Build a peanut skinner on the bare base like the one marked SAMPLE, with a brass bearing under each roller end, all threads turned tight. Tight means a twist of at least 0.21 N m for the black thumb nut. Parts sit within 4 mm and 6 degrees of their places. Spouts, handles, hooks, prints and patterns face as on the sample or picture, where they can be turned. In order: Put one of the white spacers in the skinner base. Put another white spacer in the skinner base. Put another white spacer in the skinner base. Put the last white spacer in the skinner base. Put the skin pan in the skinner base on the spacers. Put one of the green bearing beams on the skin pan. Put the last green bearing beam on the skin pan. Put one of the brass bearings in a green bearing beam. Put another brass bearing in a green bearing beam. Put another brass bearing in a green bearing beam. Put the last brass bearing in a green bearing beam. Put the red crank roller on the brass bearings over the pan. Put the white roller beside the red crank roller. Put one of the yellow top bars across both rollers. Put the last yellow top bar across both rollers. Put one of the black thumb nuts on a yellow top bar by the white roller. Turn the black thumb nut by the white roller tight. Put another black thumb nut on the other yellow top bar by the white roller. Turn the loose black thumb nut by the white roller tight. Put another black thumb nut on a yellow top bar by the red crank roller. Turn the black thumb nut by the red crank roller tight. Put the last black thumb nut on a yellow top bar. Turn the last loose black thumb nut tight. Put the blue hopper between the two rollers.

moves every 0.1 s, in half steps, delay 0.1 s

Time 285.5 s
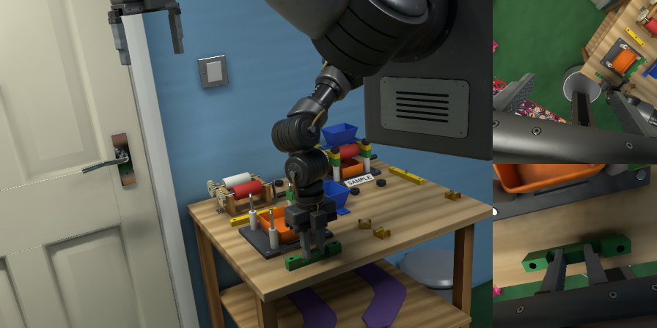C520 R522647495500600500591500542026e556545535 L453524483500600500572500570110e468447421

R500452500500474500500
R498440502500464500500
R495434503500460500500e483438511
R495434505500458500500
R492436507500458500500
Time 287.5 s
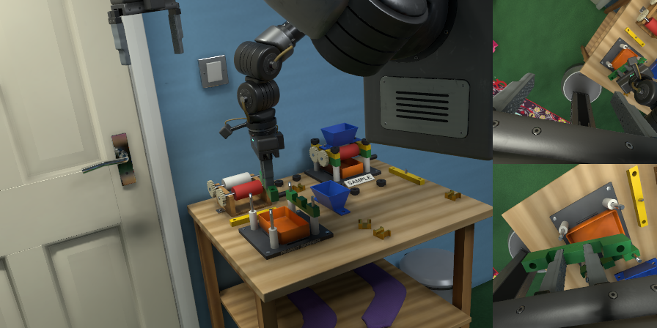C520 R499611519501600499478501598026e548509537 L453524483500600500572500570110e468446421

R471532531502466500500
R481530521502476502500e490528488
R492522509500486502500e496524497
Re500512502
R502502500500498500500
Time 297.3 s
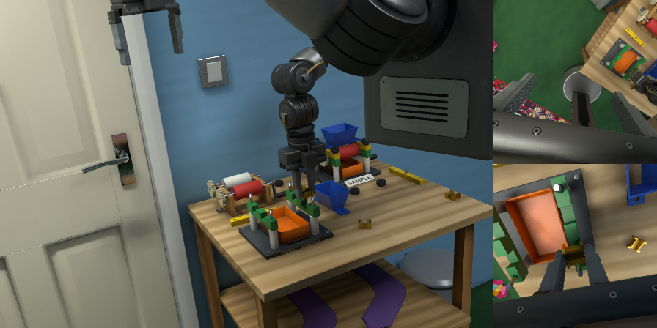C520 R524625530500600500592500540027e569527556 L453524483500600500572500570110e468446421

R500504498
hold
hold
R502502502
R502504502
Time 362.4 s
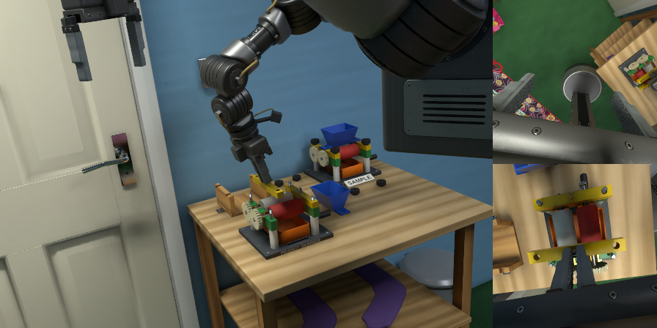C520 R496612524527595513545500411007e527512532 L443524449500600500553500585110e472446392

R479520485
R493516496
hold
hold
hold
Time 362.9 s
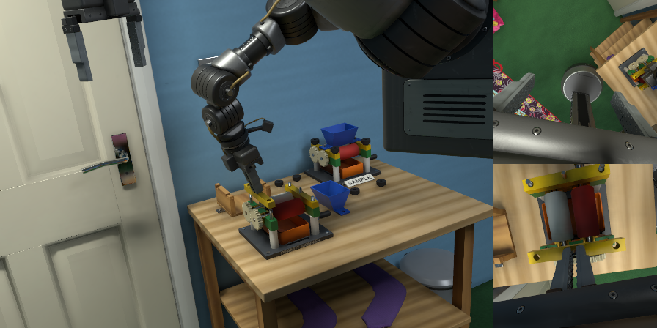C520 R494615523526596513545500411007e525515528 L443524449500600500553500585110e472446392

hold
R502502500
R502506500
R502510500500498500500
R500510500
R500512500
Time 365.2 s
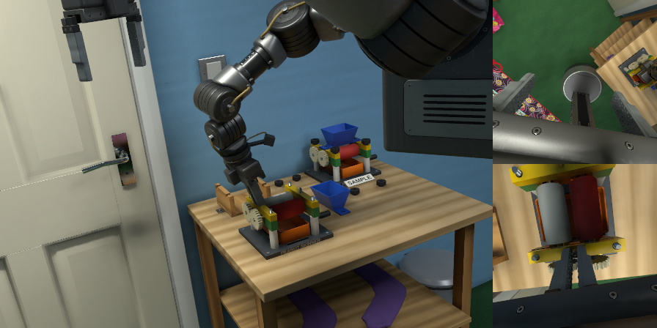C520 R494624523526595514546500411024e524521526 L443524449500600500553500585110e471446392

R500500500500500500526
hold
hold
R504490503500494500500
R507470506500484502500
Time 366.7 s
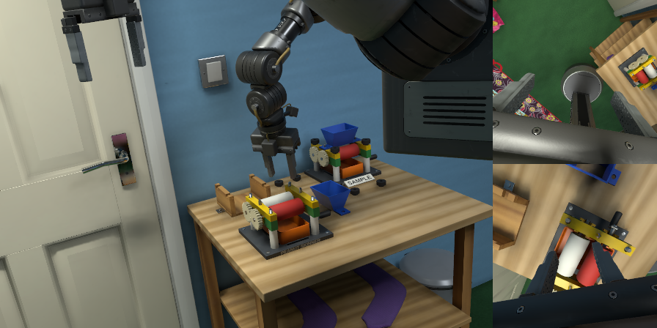C520 R514613541508598520593500463050e544507556 L443524449500600500553500585110e472447392

R547500539496460501500e562496554
R547504537494458501500e570512556
R549506537494458501500e573510552
R549508539494458501500e574508548
R549508539496458501500e580514548
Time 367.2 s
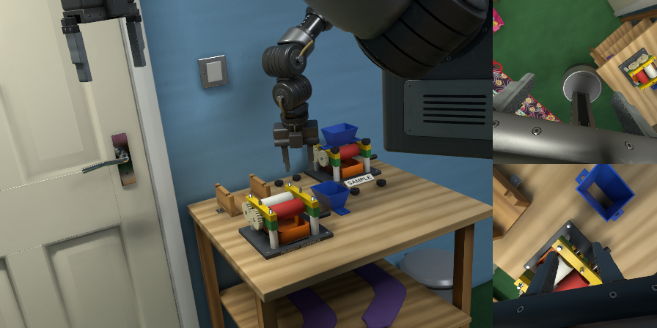C520 R526614550500599516600500497050e561508569 L443524449500600500553500585110e472447392

R549508539496458499500e583520544
R549510537496458499500e578512537
R549512537494458499500e575504530
R549514537494458499500e576506526
R549514537494458499500e584516526
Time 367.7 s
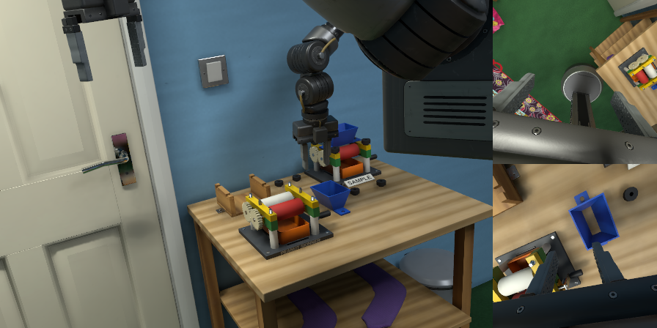C520 R537616559496599512596500529050e580511577 L443524449500600500553500585110e472447392

R549516537494458499500e581518521
R549518537496458497500
R548520535496458497500
R548520535496458497500e565512510
R548522535495458497500e562522505
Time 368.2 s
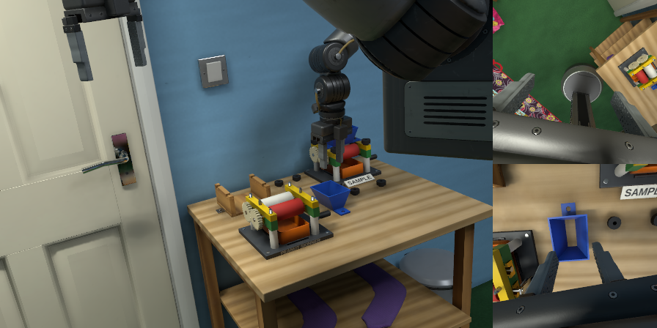C520 R550622569495600506577500564050e597514581 L443524449500600500553500585110e472446392

R548524535496458497500e553518503
R546530534496458497500
R544534534497458495500
R540536531497458495500e525520499
R537542526497458495500e519526498
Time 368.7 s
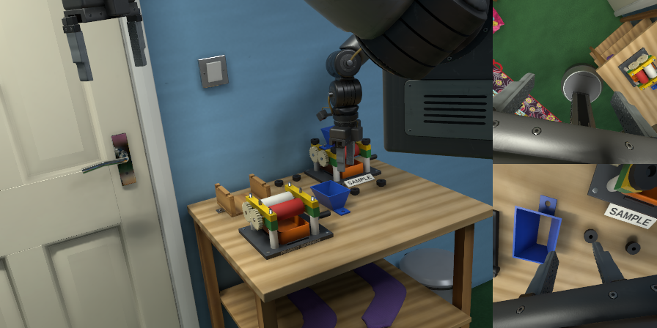C520 R560629576497600501553500585050e607518582 L443524449500600500553500585110e472446392

R531550519499462496500e505530497
R520556512499466496500e489530496
R511556506498476498500
R504548503500488500500
R500532500
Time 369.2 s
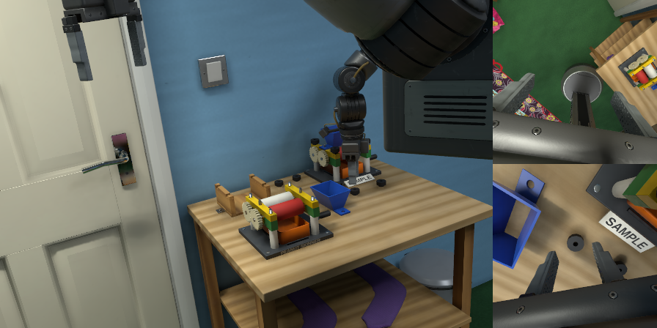C520 R564641579500600500531500595050e606526581 L443524449500600500553500585110e472446392

hold
R498502500500500500500
hold
hold
R502514500
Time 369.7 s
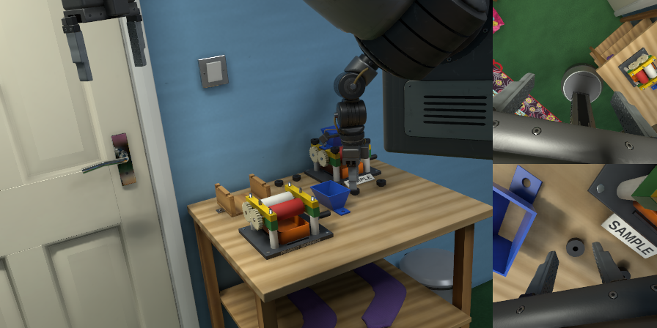C520 R564643579500600500531500595050e605527581 L443524449500600500553500585110e472446392

R502528500
R502532498
R500522500
R500514500
R500508500
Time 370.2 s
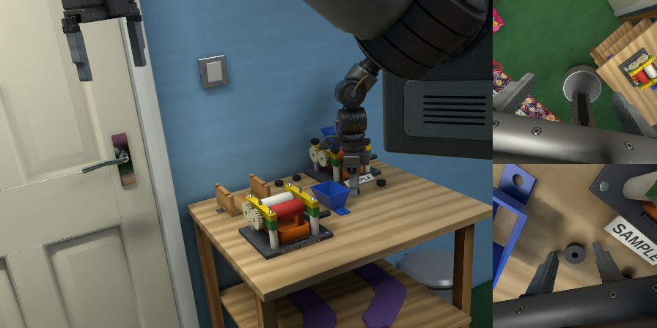C520 R565649579500600500531500595050e603531580 L443524449500600500553500585110e472446392

hold
hold
R500500500
hold
hold
R500500500500500500469
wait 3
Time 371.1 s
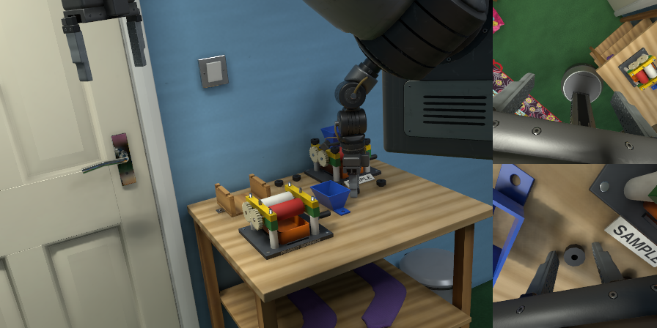C520 R565650580500600500531500595034e603531580 L443524449500600500553500585110e472446392

hold
hold
R500498498
R500496498
R498484500500496500500
R496466499500490500500e520484504
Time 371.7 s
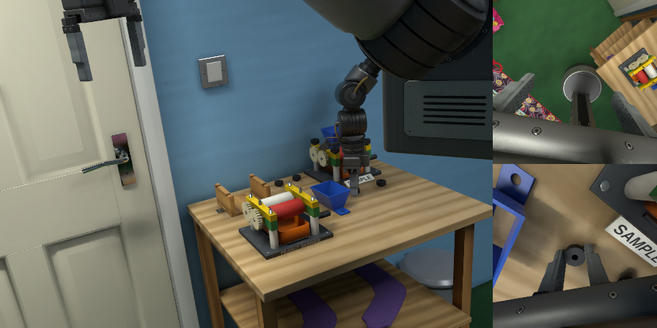C520 R565649579500600500531500595028e603531580 L443524449500600500553500585110e472446392

R487440493500482500500
R473418482500474500500
R453406470500466500500
R435412458500464498500
R419426450500462498500
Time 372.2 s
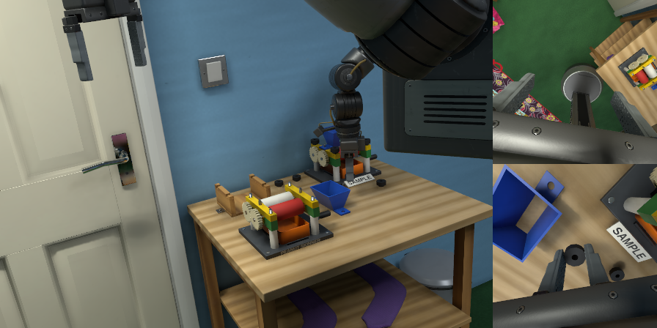C520 R558632575499600500511500599028e603521581 L443524449500600500553500585110e472446392

R408438444500462500500
R402450440498462500500
R401460438498462500500
R399470438500462500500e392484471
R401478436500464500500e391484465
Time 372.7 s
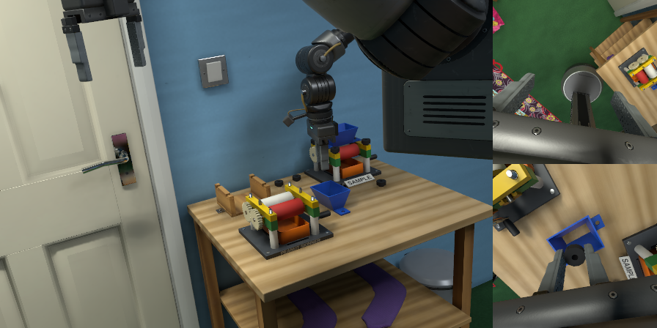C520 R533618560500600500476500597028e581516578 L443524449500600500553500585110e471446392

R408488442500468500500
R422498451500472500500
R442504465500478502500
R468514479500486502500
R488516491
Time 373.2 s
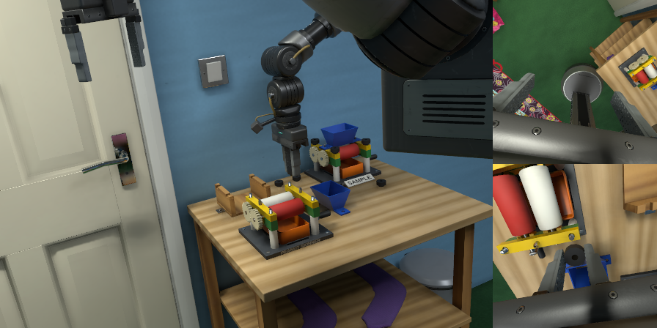C520 R516617549500600500456500590028e563516570 L443524449500600500553500585110e471446392

R496510497500498500500
hold
hold
hold
R500502500
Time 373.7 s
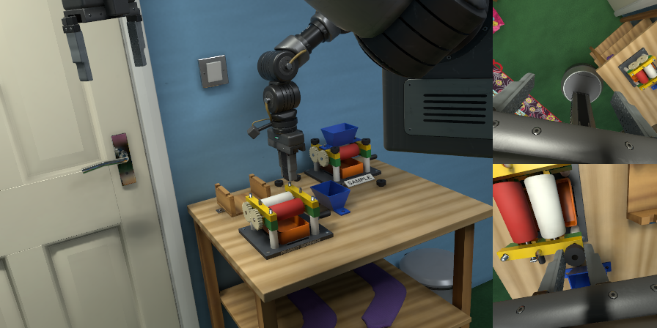C520 R515619548500600500454500589028e562517569 L443524449500600500553500585110e471446392

R500504500
R500508500
R500512500
R500514500
R500514500
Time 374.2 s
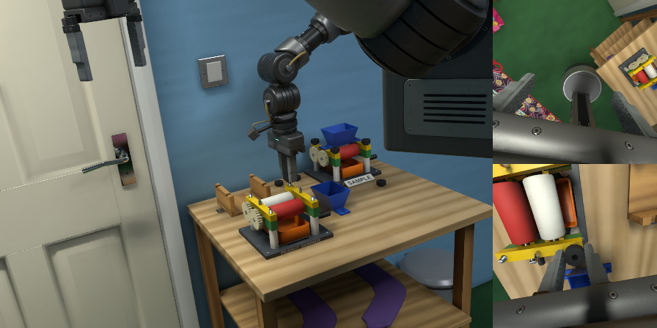C520 R515621548500600500454500589028e562518569 L443524449500600500553500585110e471446392

R500508500
hold
hold
R500500500500546500500
R500500500500590500500
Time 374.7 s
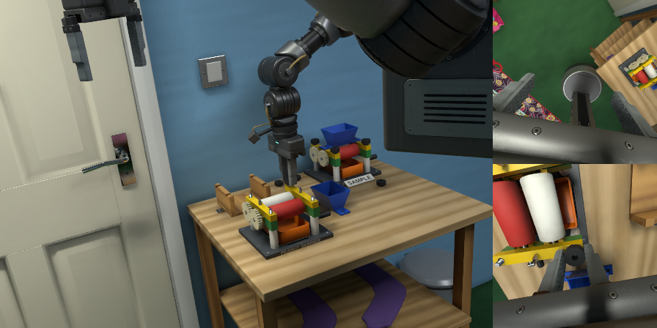C520 R515622548500600500456500590027e562520568 L443524449500600500553500585110e471446392

R500500500500618500500
R500500500500620500500
R500500500500622500500
R500500500500622498500e502520498
R500500500500622498500
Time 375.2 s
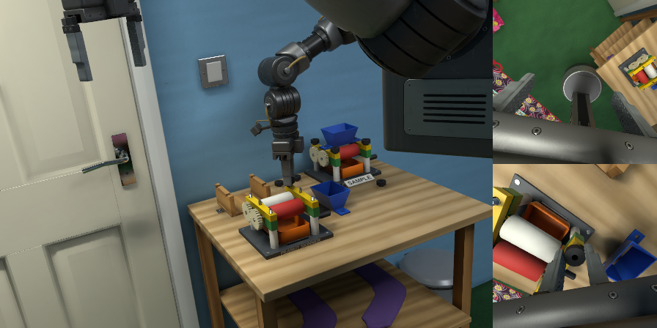C520 R515622548500600500559500581027e565526569 L443524449500600500553500585110e471446392

R500500500500622500500
R500500500500622500500
R500500500500620500500e504516499
R500500498500622500500e500502500
R500500498500622500500
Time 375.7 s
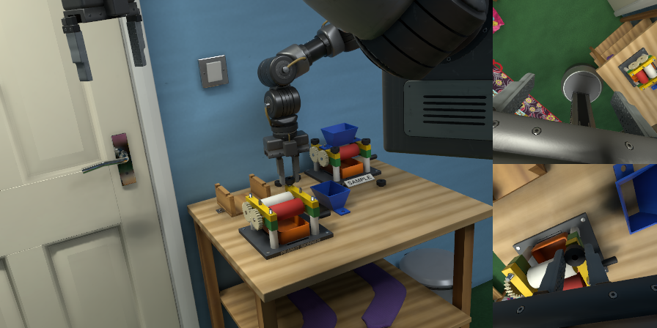C520 R515622549500600500600500502027e567529569 L443524449500600500553500585110e472446392

R500500498500620498500e498504498
R500500498500622500500e498496500
R500500498500622500500
R500500498500622500500e496496499
R500500498500620500500
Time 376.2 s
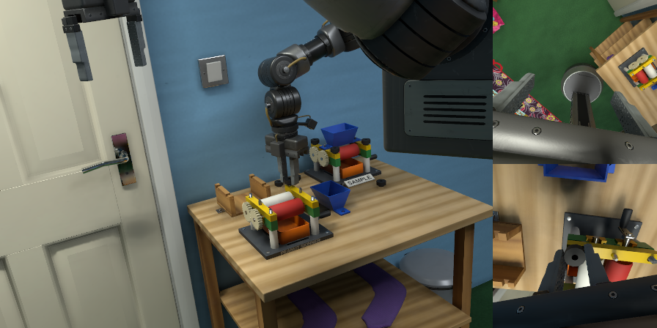C520 R515623548500600500544500410027e567530569 L443524449500600500553500585110e472446392

R498500498500622500500e500498500
R498500498500620500500e498498500
R498500498500622500500
R498500500500620500500e504512499
R498500500500614500500
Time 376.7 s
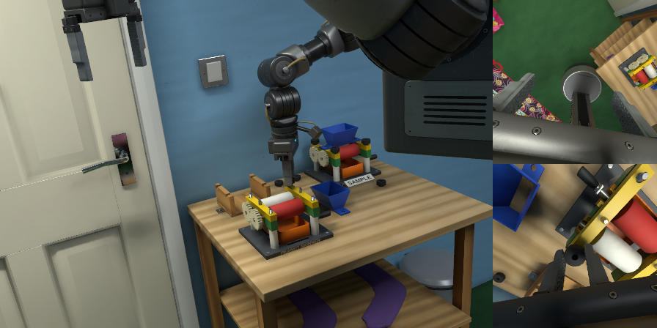C520 R515623548500600500446500416027e567531569 L443524449500600500553500585110e472446392

R498500500500576500500
hold
hold
R500500500500500500500
hold
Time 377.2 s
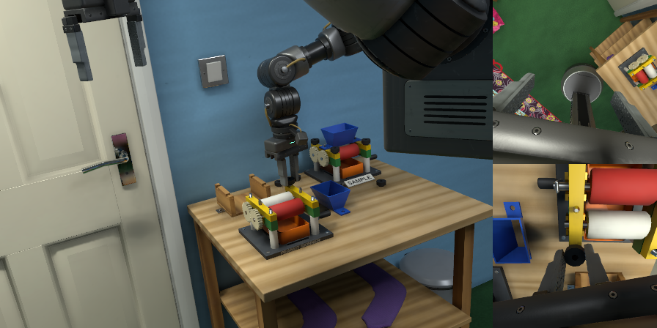C520 R515623548500600500421500439027e567532569 L443524449500600500553500585110e472446392

R500500500500500500514
hold
R498500500500474500500
R500500500500430500500
R500500500500394500500e493476503
R500500500500380500500
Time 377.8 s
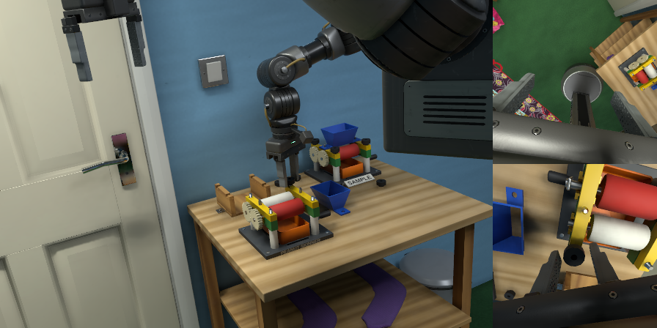C520 R515623548500600500450500413041e567531569 L443524449500600500553500585110e472446392

R500500500500376500500
R500498500500376500500
R502498500500378500500
R500498500500378500500e492474500
R502500498500376500500
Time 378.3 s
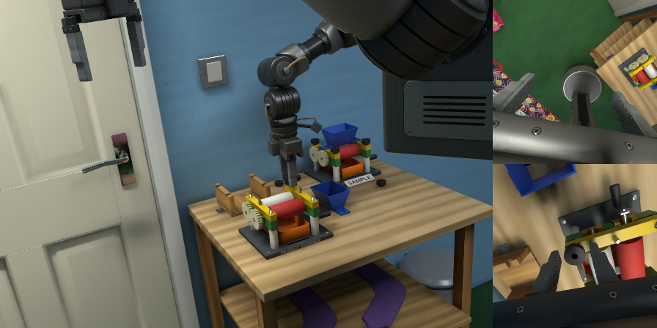C520 R515623548500600500550500414041e565525569 L443524449500600500553500585110e472446392

R500500500500378500500
R500500498500378500500e488474498
R498500500500378500500
R500500500500376500500
R500500500500376500500
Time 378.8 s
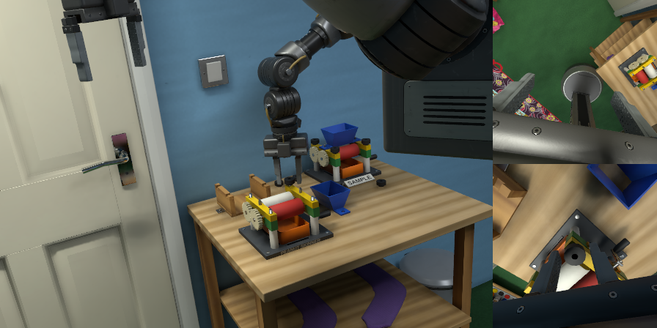C520 R515623548500600500599500511041e562519568 L443524449500600500553500585110e472446392

R500498500500376500500
R500498500500378500500
R502500500500376500500
R500500500500378500500e493490496
R500500500500378500500e502498500
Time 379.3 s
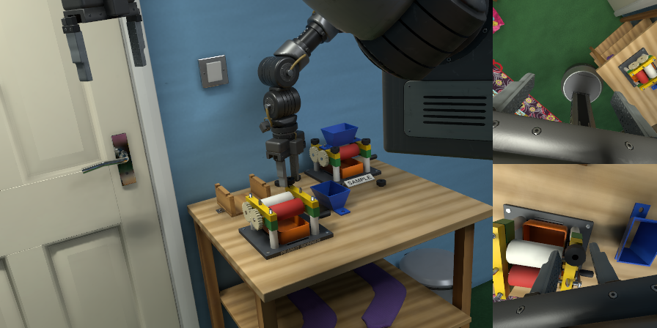C520 R515623548500600500550500586041e559515567 L443524449500600500553500585110e472446392

R500498500500376500500
R500500500500376500500e502502500
R500498500500378500500
R500500500500378500500e507508504
R500500500500376500500
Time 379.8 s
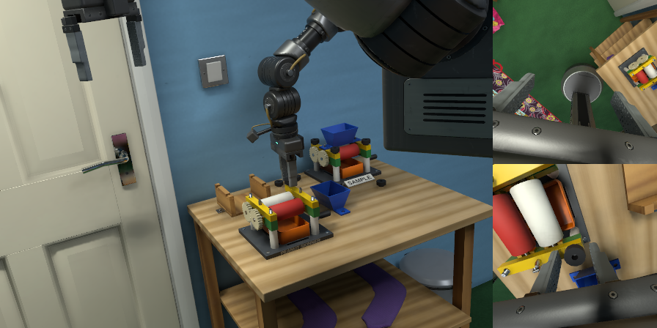C520 R515622548500600500451500587041e559515567 L443524449500600500553500585110e471446392

R502500498500376500500e505504503
R500498500500378500500
R500500500498376500500
R498498500500376500500
R500498500500402500500
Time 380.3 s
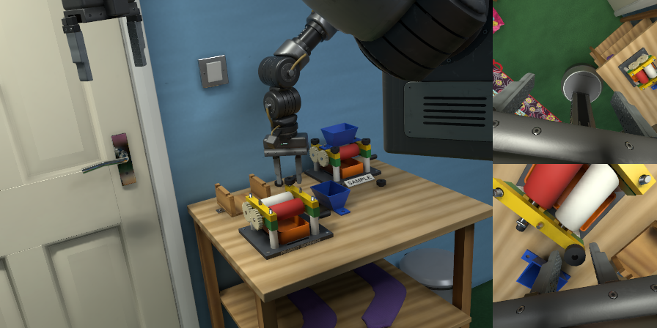C520 R515623548500600500400500501041e558513567 L443524449500600500553500585110e472447392

R500500500500446500500
hold
hold
R502500500
hold
